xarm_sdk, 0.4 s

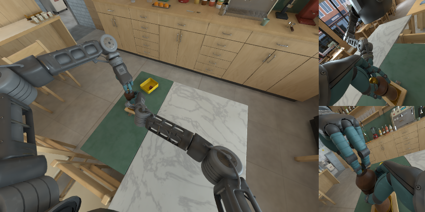R 498 358 131, 6 85 -53, 100 -8 0, 46, tips 15 16 124, 21 77 126, 4 76 125, -12 72 121. L 495 358 212, 2 -1 -100, 48 88 0, 17, tips 15 -28 124, 24 -60 125, 6 -61 125, -10 -43 55. Base. Head 25 59. Camera 221 29 676, 47 22 -86, 43 -90 0
right.set_servo_cartesian([498.0, 358.2, 131.0, -180.0, -58.3, 85.6])
right.set_gripper_position(406)
right.move_thumb(14.6, 15.8, 124.1)
right.move_index(20.5, 76.7, 125.6)
right.move_middle(3.8, 76.5, 125.2)
right.move_ring(-12.3, 72.5, 121.4)
left.set_servo_cartesian([495.3, 357.9, 211.9, 179.8, 1.1, 151.6])
left.set_gripper_position(149)
left.move_thumb(14.8, -28.5, 124.4)
left.move_index(24.3, -60.0, 125.2)
left.move_middle(6.5, -60.6, 124.9)
left.move_ring(-9.8, -42.9, 55.4)
base.move(0.0, 0.0, 0.0)
head.move(25.2, 59.1)

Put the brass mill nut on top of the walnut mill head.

right.set_servo_cartesian([498.0, 357.7, 131.5, -180.1, -58.3, 85.7])
right.set_gripper_position(274)
right.move_thumb(15.3, 33.8, 121.1)
right.move_index(20.4, 67.5, 124.5)
right.move_middle(3.6, 71.1, 123.9)
right.move_ring(-12.4, 70.0, 120.8)
left.set_servo_cartesian([493.3, 360.4, 209.8, 179.2, 0.1, 99.3])
left.set_gripper_position(18)
left.move_thumb(16.3, -45.6, 119.8)
left.move_index(22.1, -50.2, 121.7)
left.move_middle(6.4, -53.8, 122.1)
left.move_ring(-9.8, -43.0, 55.3)
